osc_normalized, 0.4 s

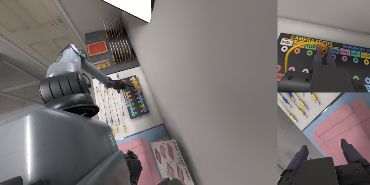R 39 -55 228, -22 17 -96, 78 -57 -28, 94. L 314 438 124, 67 -9 -74, -13 -99 0, 14. Head 64 68. Camera 185 51 993, 16 34 -93, 90 -44 0

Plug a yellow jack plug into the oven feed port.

[0.000, 0.000, 0.000, 0.000, 0.000, 0.000, -1.00, 0.003, 0.006, -0.020, 0.004, -0.003, -0.003, 1.00, 0.000, 0.000]
